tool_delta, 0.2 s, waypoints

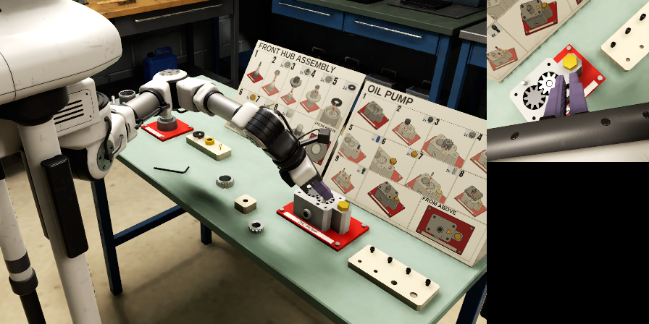R 188 603 885, 64 76 11, 17 0 -99, 6. Base. Camera 717, 0 51 86, 100 -1 0

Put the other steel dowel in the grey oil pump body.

R491483499502500498494 B500500500
